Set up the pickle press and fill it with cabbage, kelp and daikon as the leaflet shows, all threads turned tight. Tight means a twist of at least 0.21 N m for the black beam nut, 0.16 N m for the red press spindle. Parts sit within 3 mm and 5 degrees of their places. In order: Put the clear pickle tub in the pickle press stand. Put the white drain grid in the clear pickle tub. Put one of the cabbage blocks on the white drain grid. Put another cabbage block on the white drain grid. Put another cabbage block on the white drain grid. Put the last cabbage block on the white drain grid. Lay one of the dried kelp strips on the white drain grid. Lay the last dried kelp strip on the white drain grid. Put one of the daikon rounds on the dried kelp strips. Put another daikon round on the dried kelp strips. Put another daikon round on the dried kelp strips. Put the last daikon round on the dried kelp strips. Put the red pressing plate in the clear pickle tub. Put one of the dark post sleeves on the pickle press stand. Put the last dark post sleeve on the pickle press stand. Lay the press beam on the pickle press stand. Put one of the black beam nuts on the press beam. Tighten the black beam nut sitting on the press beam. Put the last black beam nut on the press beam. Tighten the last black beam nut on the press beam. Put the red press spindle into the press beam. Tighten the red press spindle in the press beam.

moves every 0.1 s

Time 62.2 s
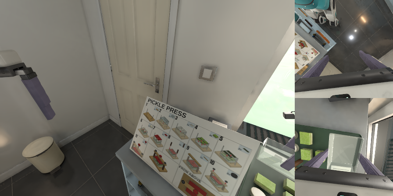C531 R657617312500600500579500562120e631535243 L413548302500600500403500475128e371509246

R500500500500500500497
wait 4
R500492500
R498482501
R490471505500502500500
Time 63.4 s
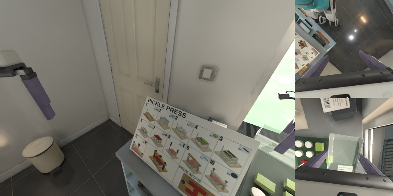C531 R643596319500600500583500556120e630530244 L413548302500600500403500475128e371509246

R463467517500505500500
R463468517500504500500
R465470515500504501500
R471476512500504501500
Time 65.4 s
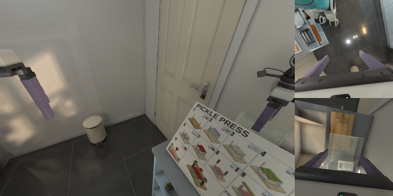C531 R623580328500600500587500549120e625521251 L413548301500600500403500475128e371509248

B500500544
R501500499 B500500530
L501500500 B500500515
R502500498 L502500501
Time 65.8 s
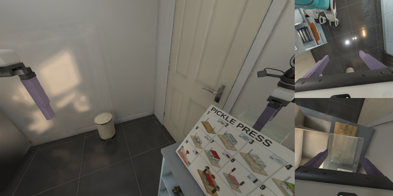C531 R624580328500600500587500549120e624521253 L413548301500600500403500475128e371509246

hold
R501499500 L500500500
hold
hold
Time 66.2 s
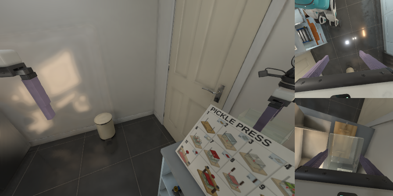C531 R624579328500600500587500549120e625522253 L413548301500600500403500475128e371509246

hold
R499499500
R495498503
R490499506500501500500
R489511507500502500500
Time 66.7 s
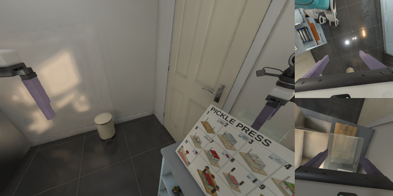C531 R622579329500600500588500548120e624521254 L413548301500600500403500475128e371509246

R491525506500502500500
R494536504500503500500
R496541502500503500500
R498542500500503500500
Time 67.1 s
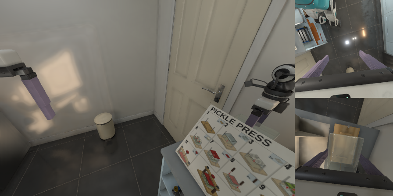C531 R619594331500600500589500545120e624526256 L413548301500600500403500475128e371509246

R499539500
R499529501500501500500
R500519501500502500500
R500509500
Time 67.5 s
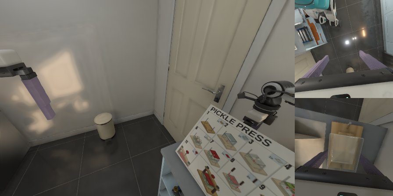C531 R618607331500600500591500542120e624530257 L413548301500600500403500475128e371509246

hold
hold
hold
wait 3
R500501500
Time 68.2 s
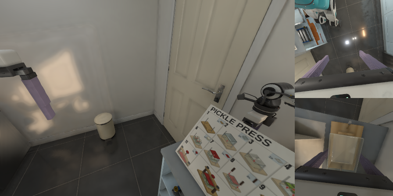C531 R618608331500600500591500542120e624531257 L413548301500600500403500475128e371509246

R500504501501499501500
R500508501
R500509500500500500500
R500509500e499500501
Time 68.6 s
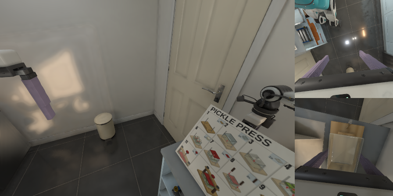C531 R618611331500600500591500542120e624532257 L413548301500600500403500475128e371509246

R499507500e499499501
R499503500e499499502
hold
hold
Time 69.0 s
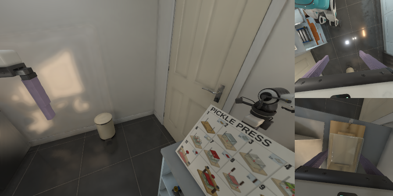C531 R618613331500600500591500542120e624532258 L413548301500600500403500475128e371509246

hold
R501500500500500500508
hold
hold
hold
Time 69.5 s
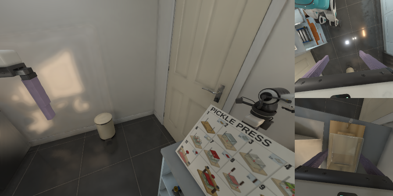C531 R619613331500600500591500542128e624532258 L413548301500600500403500475128e371509246

hold
hold
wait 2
R500494499
R500488499
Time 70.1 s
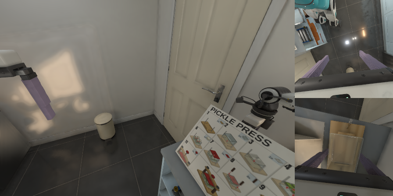C531 R618611331500600500591500542128e624531257 L413548301500600500403500475128e371509246

R500482500
R501477500
R508467498500501500500
R515460496500502500460
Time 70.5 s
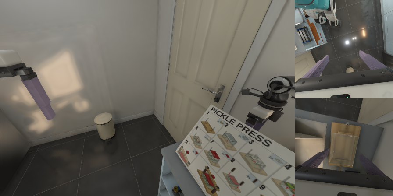C531 R621599330500600500591500541128e625528256 L413548301500600500403500475128e371509246

R516465496500502500460
R512475497500501500460
R506487498499500500460
R502496500499500500460
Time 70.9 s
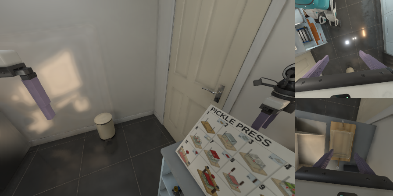C531 R625590329499600500592501540077e625526254 L413548301500600500403500475128e371509246

R500500500500500500460
R500501500500500500462
hold
hold
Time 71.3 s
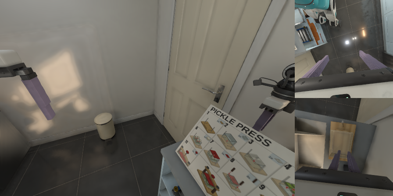C531 R625590329499600500592501540028e625526254 L413548301500600500403500475128e371509246

hold
B500500497
B500500489
B500500477
R501500499 B500500464
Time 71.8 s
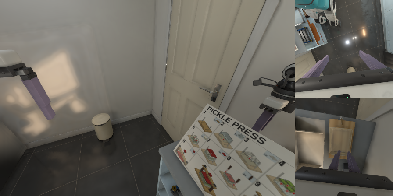C531 R625590329499600500592500540028e625526254 L413548301500600500403500475128e371509246

L501500501 B500500453
R501500499 B500500444
R501500499 L501500500 B500500437
L501500500 B500500431
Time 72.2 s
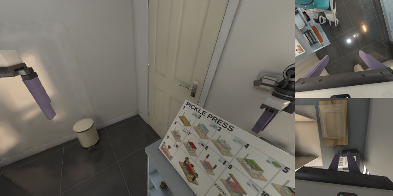C531 R625590329499600500592501540028e625526254 L413548302500600500403500475128e371509246

B500500427
B500500424
R500500500 B500500424
B500500426
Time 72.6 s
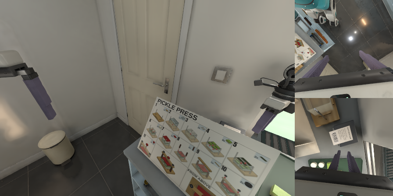C531 R625590329499600500592501540028e625526254 L413548302500600500403500475128e371509246

B500500431
B500500437
B500500444
B500500453
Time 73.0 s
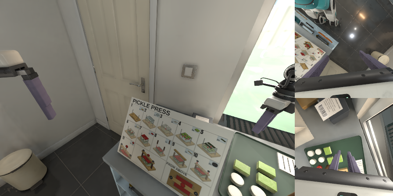C531 R625590329499600500592501540028e625526254 L413548302500600500403500475128e371509246

R499500500 B500500464
R499500501 L499500499 B500500476
R499500501 B500500488
R498500501
